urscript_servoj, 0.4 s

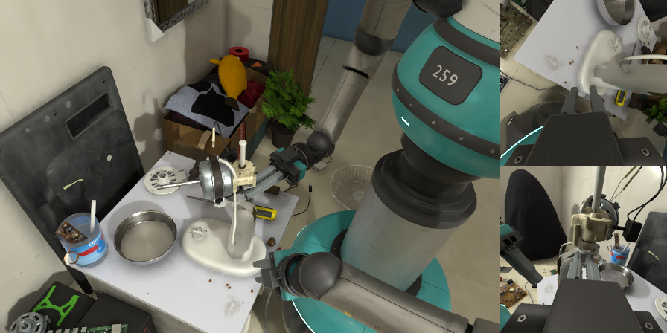R joints -42 34 -22 88 30 50 -10, 217 -207 210, 96 27 -8, 27 -96 0, 8. L joints 12 24 -68 91 33 -41 50, 238 -75 106, 12 -56 -82, -13 -83 54, 20. Torso joints 12. Camera 431 223 752, -32 -64 -70, -92 40 6
servoj([-0.7332, 0.5866, -0.3859, 1.5310, 0.5153, 0.8701, -0.1745]) # right
rq_move(230) # right
servoj([0.2083, 0.4128, -1.1886, 1.5920, 0.5813, -0.7231, 0.8798]) # left
rq_move(192) # left
set_torso([0.012])

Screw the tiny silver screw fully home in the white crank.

servoj([-0.6401, 0.7415, -0.4891, 1.4532, 0.4157, 0.9423, -0.0152]) # right
rq_move(255) # right
